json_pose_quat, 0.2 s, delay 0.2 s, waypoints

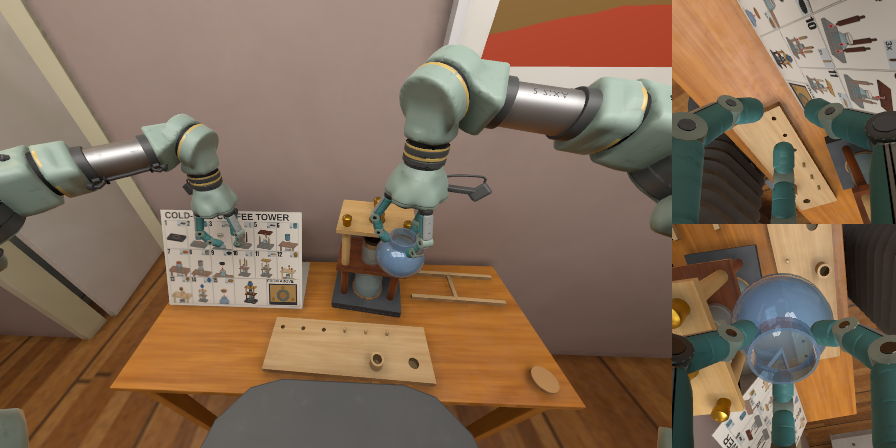R 427 -108 363, -1 0 -100, -71 70 1, 45, tips 0 -31 146, 26 16 146, -27 15 146. L 517 288 269, -1 -1 -100, 100 1 -1, 36, tips 0 26 146, 23 -13 147, -22 -13 147. Base. Camera 113 5 645, 78 3 -62, 4 -100 0
{"right": {"position": [0.427, -0.108, 0.363], "rotation": [0.005, 0.387, -0.922, -0.004], "gripper": 0.045, "thumb": [0.000, -0.031, 0.146], "index": [0.026, 0.016, 0.146], "middle": [-0.027, 0.015, 0.146]}, "left": {"position": [0.517, 0.288, 0.269], "rotation": [0.001, -0.703, -0.711, 0.004], "gripper": 0.036, "thumb": [0.000, 0.026, 0.146], "index": [0.023, -0.013, 0.147], "middle": [-0.022, -0.013, 0.147]}, "base": [0.000, 0.000, 0.000]}

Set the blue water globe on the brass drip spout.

{"right": {"position": [0.536, -0.083, 0.443], "rotation": [0.000, 0.387, -0.922, 0.002], "gripper": 0.031, "thumb": [0.000, -0.011, 0.138], "index": [0.001, 0.000, 0.133], "middle": [-0.002, 0.000, 0.133]}, "left": {"rotation": [-0.003, -0.701, -0.713, 0.000]}, "base": [0.001, 0.000, 0.000]}
